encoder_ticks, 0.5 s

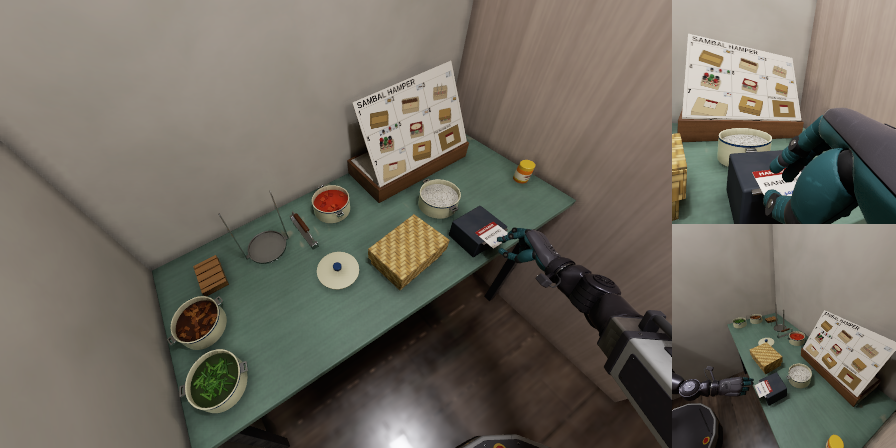R joints 53 67 24 100 -24 -75, 526 -447 117, 71 0 -71, 46 -76 46, 16, tips 15 32 122, 24 63 123, 6 63 123, -9 32 78, -18 33 70. Torso joints 699. Base. Camera 476 166 847, 49 -40 -77, -72 -69 -11
2656,2808,24,3189,1772,1199,16,15,32,122,24,63,123,6,63,123,-9,32,78,-18,33,70,699,0,0,2048

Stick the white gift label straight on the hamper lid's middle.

2720,2763,54,3406,1583,783,16,15,31,122,24,62,123,6,63,123,-9,31,78,-18,32,70,699,0,0,2048
